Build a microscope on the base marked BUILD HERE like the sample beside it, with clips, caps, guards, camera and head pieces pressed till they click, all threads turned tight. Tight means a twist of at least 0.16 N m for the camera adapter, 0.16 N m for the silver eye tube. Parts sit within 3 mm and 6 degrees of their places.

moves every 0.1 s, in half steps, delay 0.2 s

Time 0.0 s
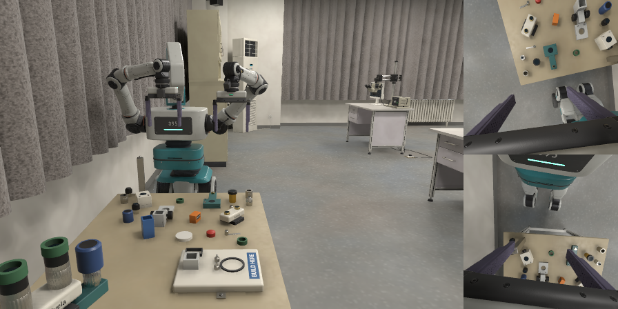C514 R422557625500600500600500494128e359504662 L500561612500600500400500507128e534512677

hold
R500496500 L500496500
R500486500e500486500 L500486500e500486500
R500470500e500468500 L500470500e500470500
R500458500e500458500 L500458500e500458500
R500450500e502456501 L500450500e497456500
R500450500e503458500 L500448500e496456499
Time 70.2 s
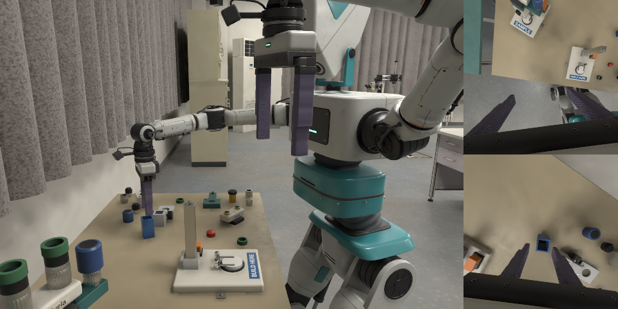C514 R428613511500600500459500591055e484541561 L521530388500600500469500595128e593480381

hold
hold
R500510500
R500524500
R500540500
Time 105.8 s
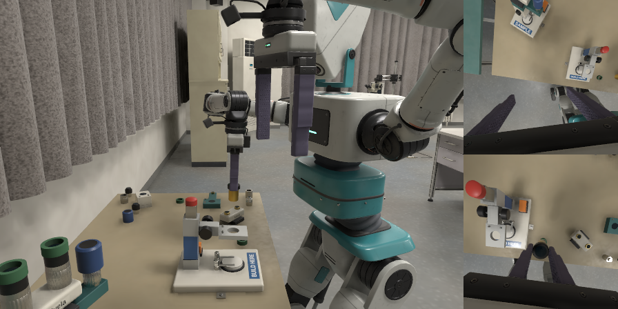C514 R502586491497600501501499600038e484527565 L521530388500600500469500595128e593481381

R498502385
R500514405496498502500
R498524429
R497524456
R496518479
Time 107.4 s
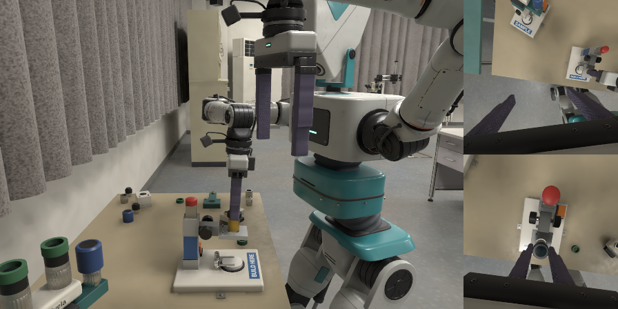C514 R502593457495600500498500600038e486529529 L521530388500600500469500595128e593481381

R500510500
R500510500
R500510500
hold
hold
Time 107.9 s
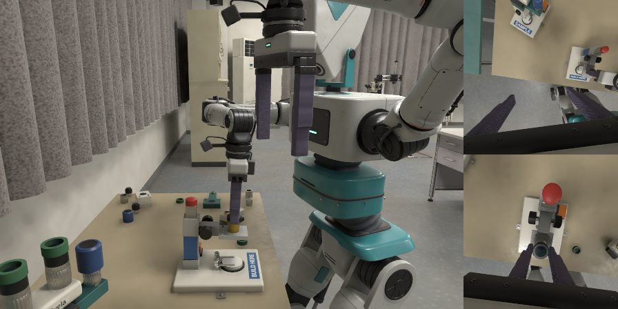C514 R502596457494600500498500600038e486531529 L521530388500600500469500595128e593481381

hold
R500510500
R500520500
R499528502
R500530500
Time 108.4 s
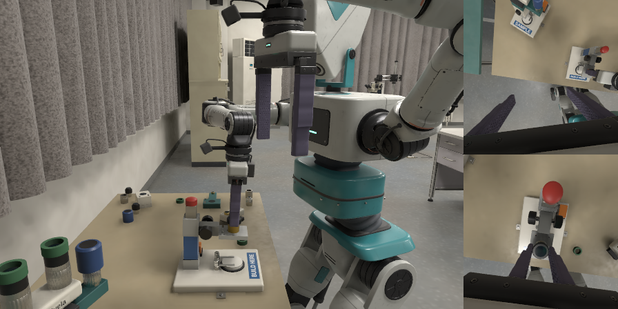C514 R502599457494600500498500600038e486532529 L521530388500600500469500595128e593481381

R500524500
R500512500
R500504500
hold
hold
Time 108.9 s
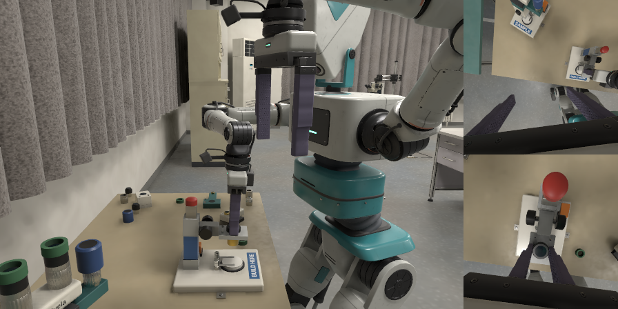C514 R501604457495600500498500600038e486535529 L521530388500600500469500595128e593481381

R500502500500500500537
hold
hold
R500502500
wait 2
R500492500
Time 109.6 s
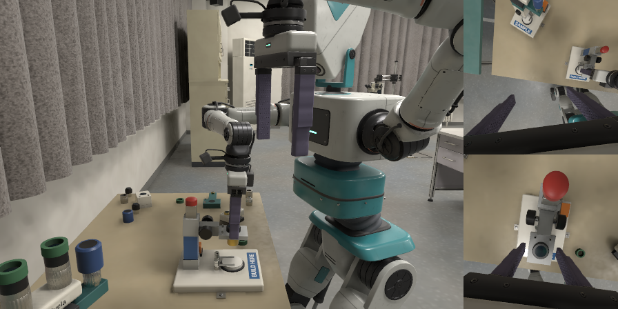C514 R501604457495600500498500600075e486535529 L521530388500600500469500595128e593481381

R499482502
R490460512500496500500
R477434528500486497500
R460430553501474493500
R443448577503464487500
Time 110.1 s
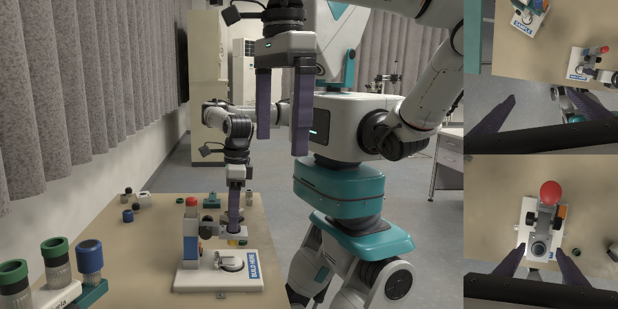C514 R499595460495600499493500600075e485530533 L521530388500600500469500595128e593481381

R429472594504458485500
R424490601506454487500
R424500603506452487500
R423500605508452486500
R420500605510452488500e507486552
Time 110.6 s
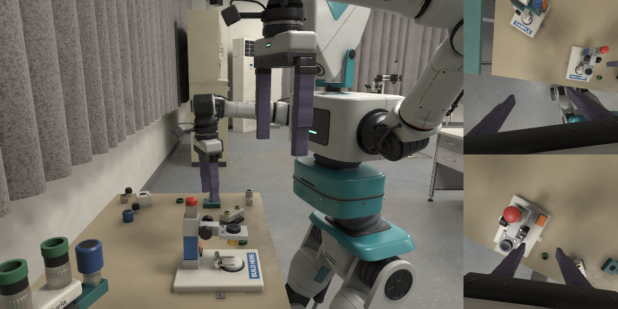C514 R483588482506600503459500591075e483530553 L521530388500600500469500595128e593481381

R420500605512450489500e509474543
R422498607510450490500e509466533
R419500607512452492500e510466526
R418498606513452493500e509472518
R418498606513450493500e505484509
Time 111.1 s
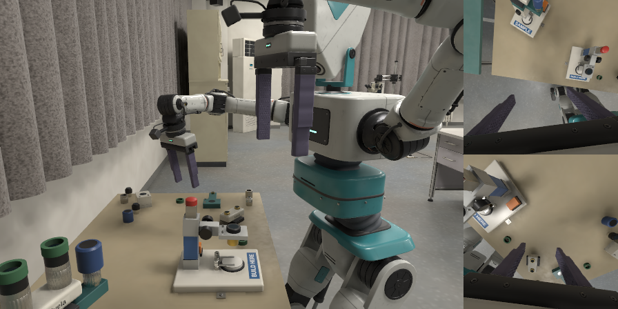C514 R461588512514598516423501564075e485526567 L521530388500600500469500595128e593480381

R416498607514450496500
R416500607515452497500
R415508606517452498500
R414522603516450500500
R417542600514452501500
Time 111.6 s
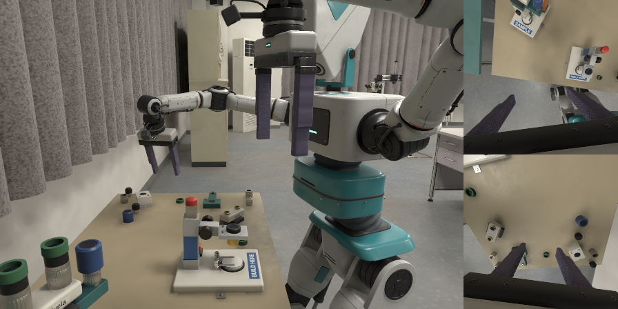C514 R436588544508593535402501519075e486523571 L521530388500600500469500595128e593481381

R422562594514456501500
R423576587515458504500
R422580584513458506500
R430576577512460504500
R440566565509466505500
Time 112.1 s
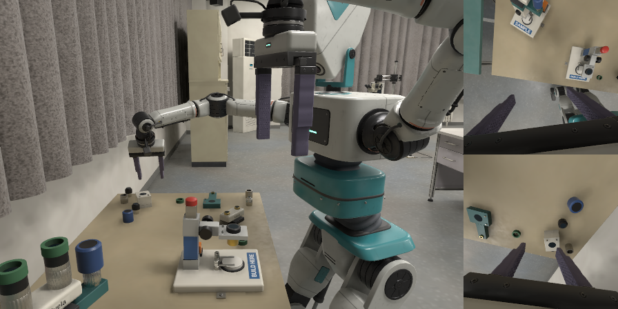C514 R414604571490588546402501478075e486531574 L521530388500600500469500595128e593481381

R455548546506476505500
R474528523505486504500
R488512506503492503500
R496504499
R498502499
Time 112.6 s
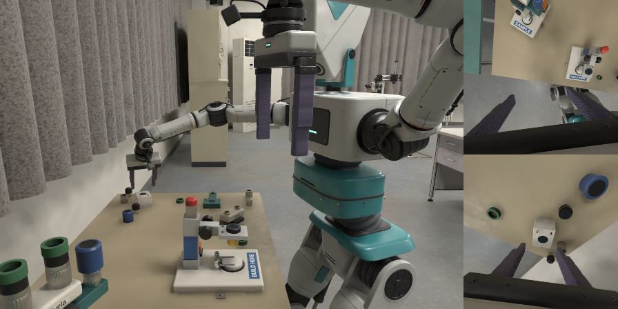C514 R405615582479585549408501460075e486538574 L521530388500600500469500595128e593481381

hold
hold
hold
R501508498
R500518500
R500536500
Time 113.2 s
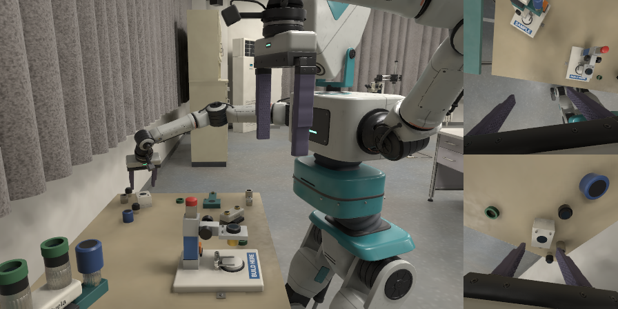C514 R404616582479585549408500460075e486538574 L521530388500600500469500595128e593481381

R500550500
R500552500
R500544500
R500528500
R501514498
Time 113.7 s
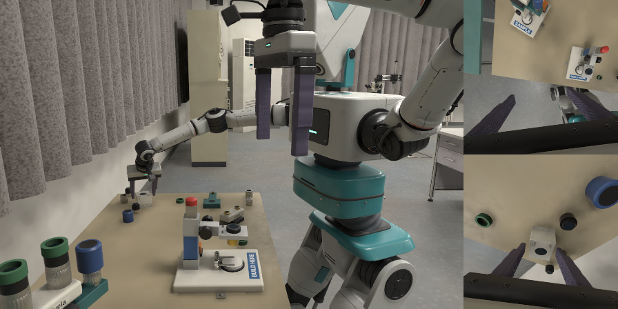C514 R405627582479585549408500460075e486543571 L521530388500600500469500595128e593481381

hold
hold
R499500502
hold
hold
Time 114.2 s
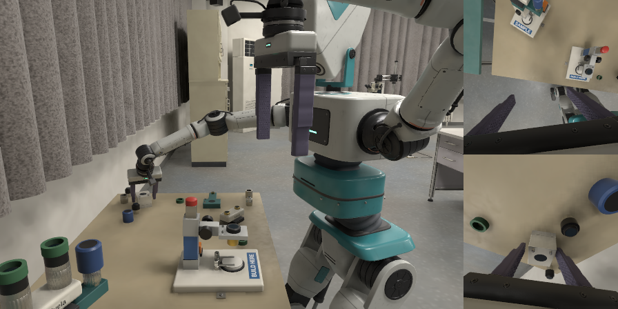C514 R405630582479585549408500460075e486546570 L521530388500600500469500595128e593481381

R500500500500498500460
R500500500500498500460
R500498500500500500460
R500498500500500500460
R500500500500500500490
R500500500500500500490
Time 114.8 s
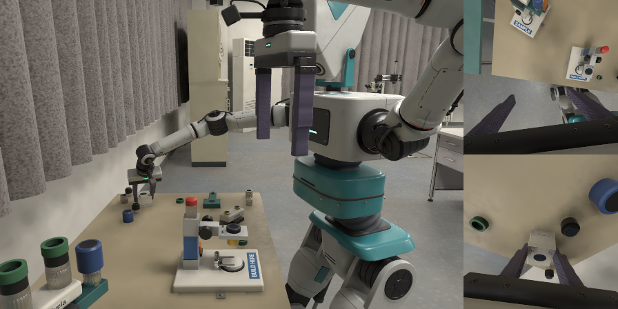C514 R405630582478585548409500459057e486546571 L521530388500600500469500595128e593481381

R500500500498500499490
hold
R501498498
R501490498500500500500
R503476497500502500500
R511444486500508500500
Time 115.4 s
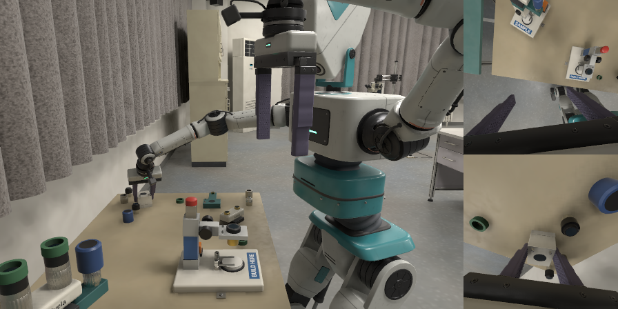C514 R405630582479585548409500459057e486546571 L521530388500600500469500595128e593481381

R525416469500516500500
R543406450500524500500
R555408434500530500500
R560410428500534500500
R564412423500538500500
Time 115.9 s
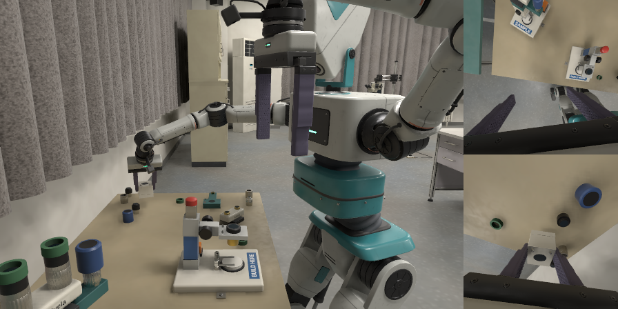C514 R412612573485585550404500472057e486534573 L521530388500600500469500595128e593481381

R565416422498538499500
R565418419498538499500
R571426416500540500500e498450452
R574438408500542500500e502436440
R579458402498544499500e503448438
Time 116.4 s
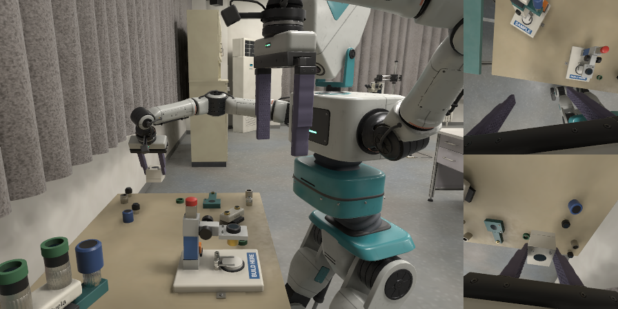C514 R429589552503586551400499507057e485522564 L521530388500600500469500595128e593480381

R581478399498546499500e502468440
R581494399500546500500e501484444
R581498396500546500500e504488447
R582498394498548499500e505490450
R582498394498548499500e505494455
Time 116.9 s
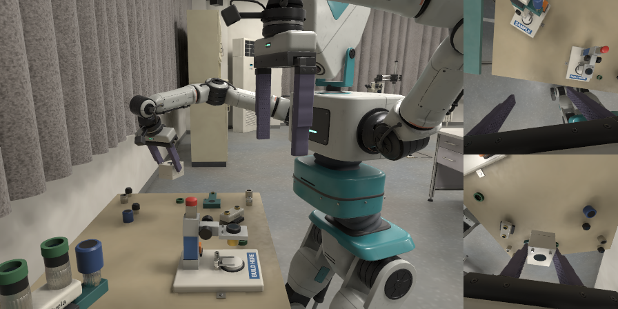C514 R450582526523586545412499547057e485514549 L521530388500600500469500595128e593480381

R582500394497548500500
R581500393499548502500
R581500393500546500500
R581500393498546499500
R580500395498548499500
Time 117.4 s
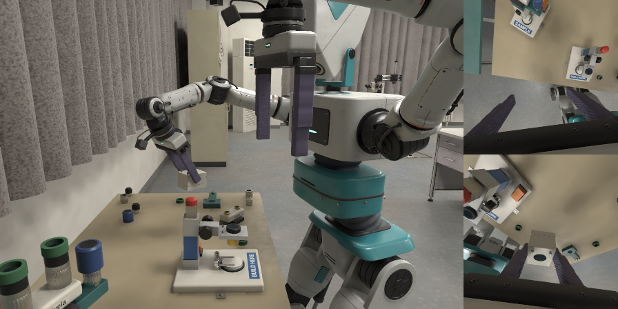C514 R472581497539587530441499581057e487513539 L521530388500600500469500595128e593480381

R578500393497548500500
R577510395499546502500e509494469
R572522401500542500500e508504468
R558536418498536499500e502518476
R543542437498528499500
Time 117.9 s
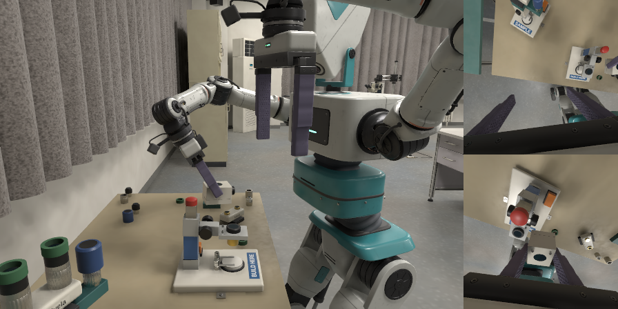C514 R493583469547588510480499598057e489513530 L521530388500600500469500595128e593481381

R526532462498518499500
R512518482
R505508494
hold
R500498500
